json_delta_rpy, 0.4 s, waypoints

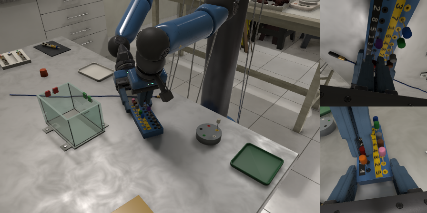R 518 228 842, 20 82 -53, 97 -24 0, 60. L 516 257 882, -10 -38 -92, 97 -24 0, 9. Camera 855 800 1321, -48 -65 -59, -81 59 0

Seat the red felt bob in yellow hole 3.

{"right": {"position": {"x": -0.3, "y": -0.2, "z": 0.6}, "rotation": {"roll": 0.2, "pitch": -0.1, "yaw": 0.0}, "grip": 0.53}, "left": {"position": {"x": 4.7, "y": 1.6, "z": 53.8}, "rotation": {"roll": 0.1, "pitch": -0.1, "yaw": 0.0}, "grip": 0.00}}
